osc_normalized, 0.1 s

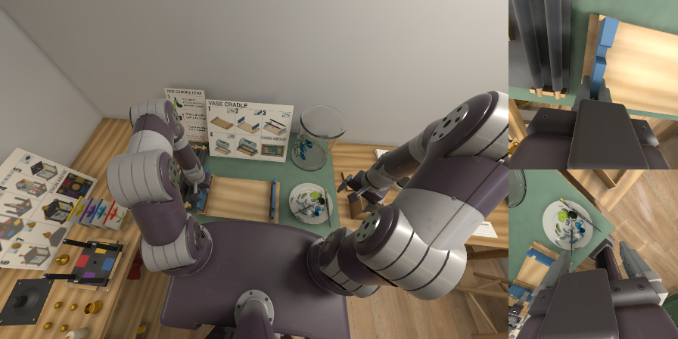R 290 -320 252, 0 0 -100, -64 -77 0, 94. L 345 274 74, 1 0 -100, 0 -100 0, 16. Base. Head 6 60. Camera 8 7 892, 49 5 -87, 10 -100 0

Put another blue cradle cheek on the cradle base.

[0.000, -0.002, 0.000, 0.000, 0.000, 0.000, -1.00, -0.005, -0.008, -0.011, 0.001, -0.009, 0.002, 1.00, 0.000, 0.000, 0.000, 0.000, 0.000]
